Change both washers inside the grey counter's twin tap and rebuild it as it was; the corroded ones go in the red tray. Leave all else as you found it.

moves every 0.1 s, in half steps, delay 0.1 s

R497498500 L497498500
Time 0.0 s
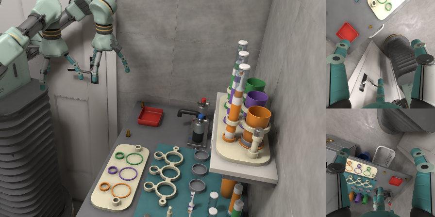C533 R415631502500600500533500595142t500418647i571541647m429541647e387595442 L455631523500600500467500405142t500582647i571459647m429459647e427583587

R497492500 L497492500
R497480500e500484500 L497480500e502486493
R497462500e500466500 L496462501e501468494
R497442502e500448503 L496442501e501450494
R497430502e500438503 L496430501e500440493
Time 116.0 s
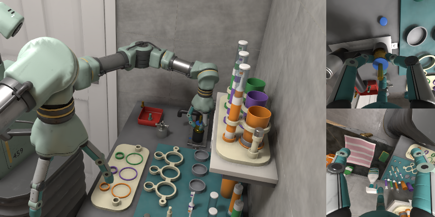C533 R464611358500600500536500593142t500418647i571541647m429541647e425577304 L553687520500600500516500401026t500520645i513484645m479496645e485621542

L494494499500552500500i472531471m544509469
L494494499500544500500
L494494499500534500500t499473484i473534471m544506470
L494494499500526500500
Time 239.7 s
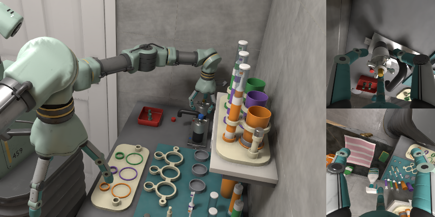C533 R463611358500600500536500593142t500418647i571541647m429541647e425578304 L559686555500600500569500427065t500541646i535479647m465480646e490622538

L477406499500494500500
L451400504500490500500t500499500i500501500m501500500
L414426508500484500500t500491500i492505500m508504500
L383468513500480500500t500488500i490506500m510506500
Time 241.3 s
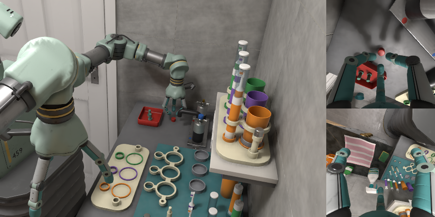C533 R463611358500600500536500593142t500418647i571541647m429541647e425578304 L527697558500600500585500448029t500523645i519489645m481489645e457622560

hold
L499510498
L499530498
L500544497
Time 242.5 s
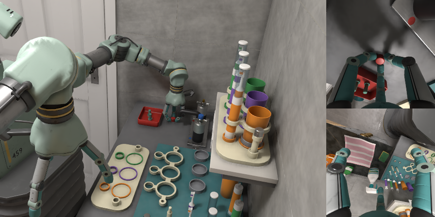C533 R463611358500600500536500593142t500418647i571541647m429541647e425578304 L527706558500600500585500448021t500517647i516490647m484491647e460622559

Lt500496498i494503497m505503497
Lt500493496i490506494m510506494
Lt500490494i486508492m513507492
Lt500490495i487507493
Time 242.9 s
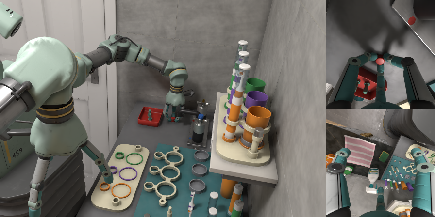C533 R463611358500600500536500593142t500418647i571541647m429541647e425578304 L527706558500600500585500448018t500516647i515491647m485491647e460622559

L498480497i488507494m512506494
L499456498t500491496
L508418497
L518386497
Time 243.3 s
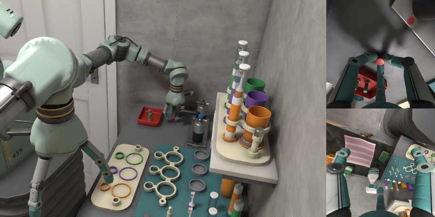C533 R463611358500600500536500593142t500418647i571541647m429541647e425578304 L527704558500600500585500448016t500515646i515492646m486492646e460622559

L535366494
L554360493
L575366490
Re503500500 L592374487e600470444
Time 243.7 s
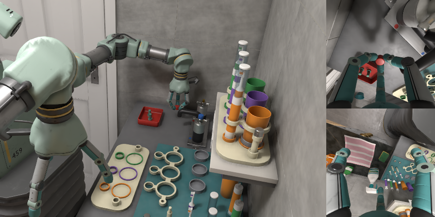C533 R463611358500600500536500593142t500418647i571541647m429541647e425578304 L530689558500600500585500447016t500515646i515492646m486492646e461621558

L604394486
L613416485500500500500
L605448485
L582490487
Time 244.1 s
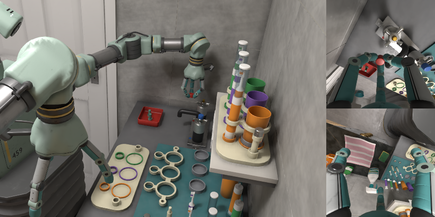C533 R464611358500600500536500593142t500418647i571541647m429541647e425577304 L547669556500600500585500448016t500515646i515492646m486492646e477616549

L553518491
L525524497
hold
L498504501
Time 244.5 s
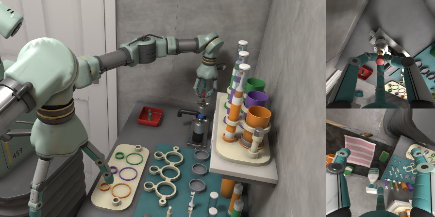C533 R464611358500600500536500593142t500418647i571541647m429541647e425577304 L558669555499600500585500447016t500515646i515492646m486492646e490614538

hold
hold
hold
L498500497
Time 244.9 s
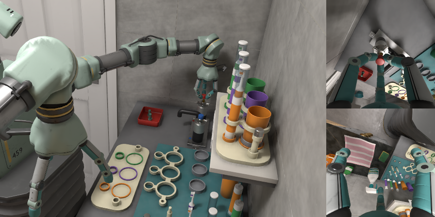C533 R463611358500600500536500593142t500418647i571541647m429541647e425577304 L559670555500600500585500447016t500515646i515492646m486492646e490615537

L499506496
L499508496
L498510497
L496510498
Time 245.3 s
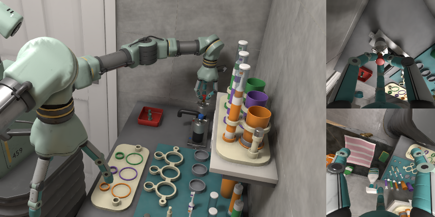C533 R463611358500600500536500593142t500418647i571541647m429541647e425577304 L559671555500600500585500447016t500515646i515492646m486492646e490615537

L496510498
hold
L496502498i487506493m511507494
hold
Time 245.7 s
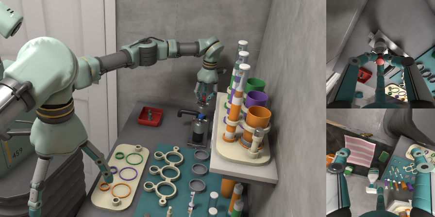C533 R463611358500600500536500593142t500418647i571541647m429541647e425577304 L559673555500600500585500448016t500515646i515492646m486492646e491616537

hold
hold
L496502498t500483491i478513486m522512487
L496506498t500472482i466520471m534519472
